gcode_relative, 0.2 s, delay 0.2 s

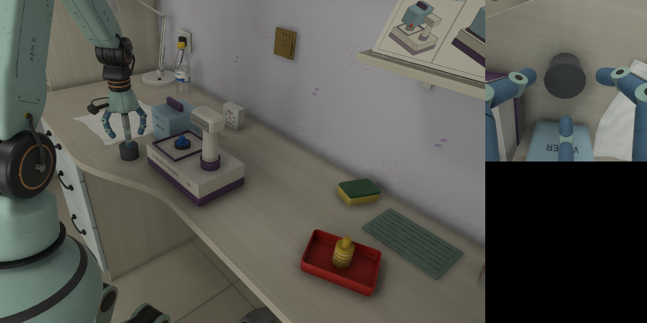R 355 110 71, -1 1 -100, 68 73 0, 74, tips 0 -45 147, 39 22 147, -39 23 147. Base. Camera -313 -579 587, 76 35 -55, 44 -90 4

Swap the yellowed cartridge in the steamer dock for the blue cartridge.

G91 G1 X-1.6 Y-0.2 Z-14.0 A0.0 B0.0 C0.0 S59.1
M100 (thumb) 0.0 3.1 0.0
M100 (index) -2.3 -1.8 0.0
M100 (middle) 2.8 -1.1 0.0
